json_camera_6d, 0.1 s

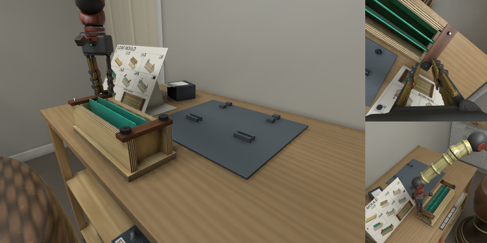R -286 -123 755, 1 92 40, -98 -6 17, 34. Base. Camera 325, -1 -92 -40
{"arm": {"position": [-0.286, -0.123, 0.755], "rotation": [-0.178, 0.398, -0.900, -0.984, -0.062, 0.167], "gripper": 0.034}, "base": [0.000, 0.000, 0.000]}

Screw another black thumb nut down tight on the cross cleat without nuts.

{"arm": {"position": [-0.286, -0.122, 0.755], "rotation": [-0.180, 0.399, -0.899, -0.984, -0.063, 0.169], "gripper": 0.000}, "base": [0.000, 0.000, 0.000]}
